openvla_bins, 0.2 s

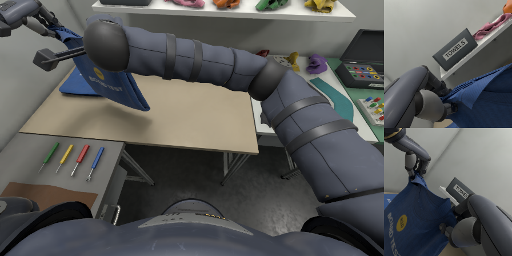R -230 -217 416, -25 2 97, -36 -93 -7, 0, tips 21 47 121, 21 63 128, 3 47 126, -13 47 122, -27 49 109. L -417 -309 473, 18 -1 98, -27 96 6, 3, tips 16 -33 126, 21 -52 126, 1 -50 127, -13 -48 122, -28 -49 109. Base. Head 3 57. Camera 602, 0 -54 -84

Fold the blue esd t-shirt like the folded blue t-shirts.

119 130 127 128 128 127 0 128 128 128 128 128 128 128 128 128 128 128 128 128 128 128 120 129 127 128 129 128 0 128 128 128 128 128 128 128 128 128 128 128 128 128 128 128 128 128 128 128 128
